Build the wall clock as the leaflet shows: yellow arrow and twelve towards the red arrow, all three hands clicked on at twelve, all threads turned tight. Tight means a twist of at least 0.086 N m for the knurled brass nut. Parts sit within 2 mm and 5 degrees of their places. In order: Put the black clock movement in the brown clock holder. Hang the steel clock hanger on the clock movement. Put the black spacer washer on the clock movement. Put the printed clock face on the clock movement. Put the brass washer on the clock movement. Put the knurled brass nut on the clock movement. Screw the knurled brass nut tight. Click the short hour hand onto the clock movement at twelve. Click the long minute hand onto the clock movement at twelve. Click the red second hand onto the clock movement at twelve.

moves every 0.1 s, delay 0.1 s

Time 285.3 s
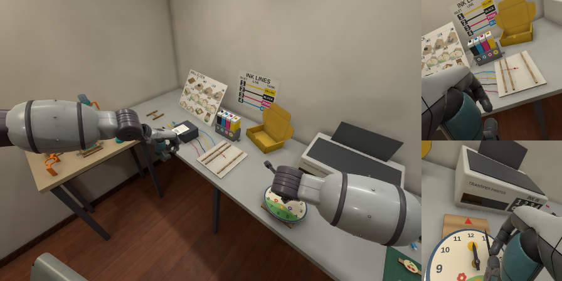C541 R580661339500600508596498529000t524546633i527569636m509556579e641582256 L454638380509599493443500418004t524460633i526424636m509446593e344548302

R500500500 L514500526500526499500
L514501526500526500500
L515503527500527500500
L518504530500530499500e534515537
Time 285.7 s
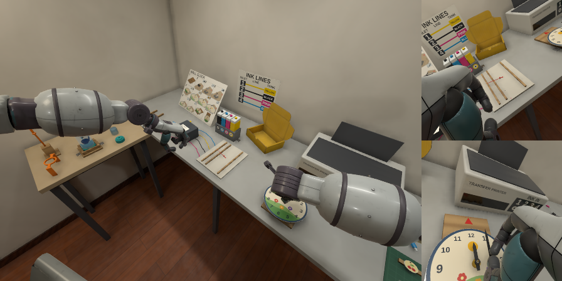C541 R580661339500600508596498529000t524546633i527569636m509556579e641582256 L459638390506599490418499443004t524460633i526424636m509446593e352547313

L519506532500533499500
L521509534500535500500
L522509536500536500500
L521512533500536500500
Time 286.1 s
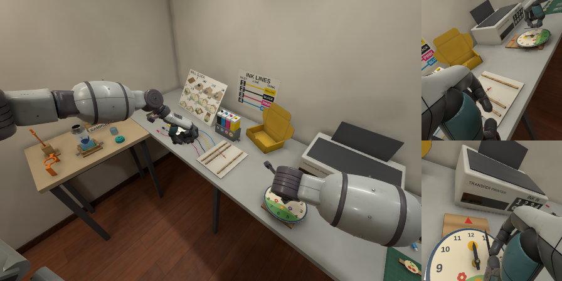C541 R580660339500600508596498529000t524546633i527569636m509556579e641582256 L466640403502599488401500485004t524460633i526424636m509446593e369553329

L518515530500533500500e568517539
L515515524500528501500e562513531
L511512517500521501500e550510522
L504509508500512502500
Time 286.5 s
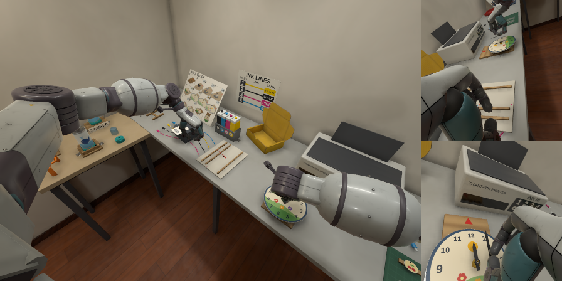C541 R580660339500600508596498529000t524546633i527569636m509556579e641581256 L474646415498599488405502531004t524460633i526424636m509446593e394561345

L500503503
hold
L498501499
hold
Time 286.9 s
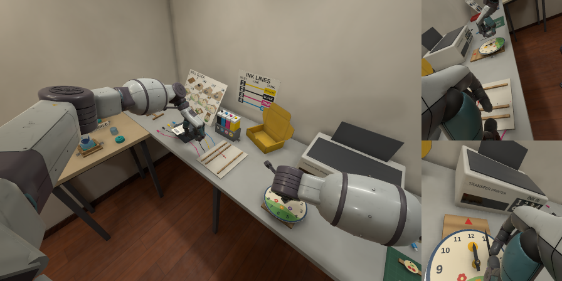C541 R580660339500600508596498529000t524546633i527569636m509556579e641582256 L475648418495599488409500541004t524460633i526424636m509446593e402562348

hold
L500501501
L500500501
hold
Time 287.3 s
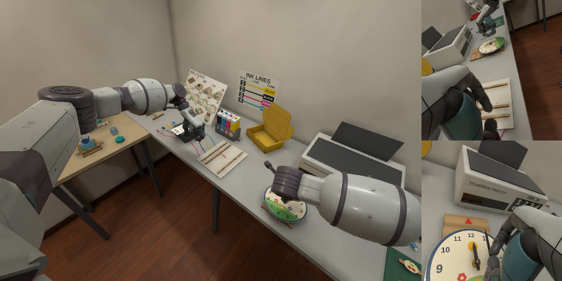C541 R580661339500600508596498529000t524546633i527569636m509556579e641582256 L475648418495599489409500541004t524460633i526424636m509446593e402562348

hold
Rt500506497i502493495
hold
R499503502500499500500
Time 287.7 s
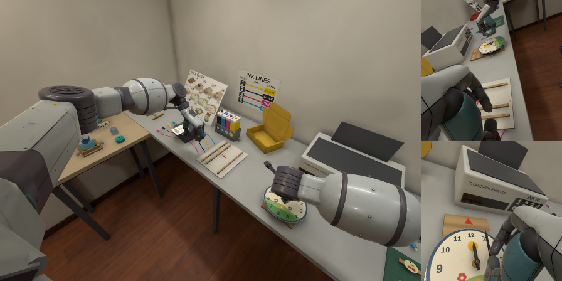C541 R580661339500600508596498529000t524546633i528569635m509556579e641582256 L475648418495599489409500541004t524460633i526424636m509446593e402562348

R498507506500497498500
R497510508500496497500
R497511509500496497500
R498509507501497498500
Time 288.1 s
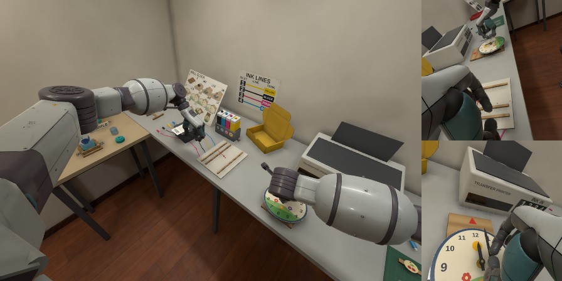C541 R580663341502600508594495533000t524546633i528569635m509556579e639582258 L475648418495599489409500541004t524460633i526424636m509446593e402562348

R499506503
R500504501 L500500500
R500504500
R500504500
